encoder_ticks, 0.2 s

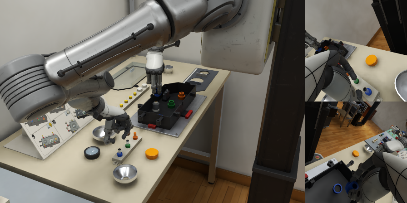R joints 37 65 -69 134 78 -50 -40, 373 -162 134, 1 0 -100, -30 95 0, 13, tips 16 37 134, 26 67 136, 6 65 135, -11 47 60. L joints 48 59 -87 125 82 -42 -50, 375 147 77, 0 0 -100, 43 90 0, 14, tips 16 -29 122, 18 -72 124, 7 -47 81, -11 -43 71. Torso joints 891. Base. Camera -113 905 694, 38 -80 -47, -90 -43 -1
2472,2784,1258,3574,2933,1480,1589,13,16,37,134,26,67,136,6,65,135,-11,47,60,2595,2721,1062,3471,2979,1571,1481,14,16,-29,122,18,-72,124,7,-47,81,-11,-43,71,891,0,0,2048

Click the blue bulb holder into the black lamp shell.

2527,2728,1219,3539,3018,1405,1429,0,17,53,129,23,55,132,7,59,133,-11,46,60,2595,2722,1062,3472,2979,1571,1480,14,16,-29,122,18,-72,124,7,-47,81,-11,-43,72,891,0,0,2048
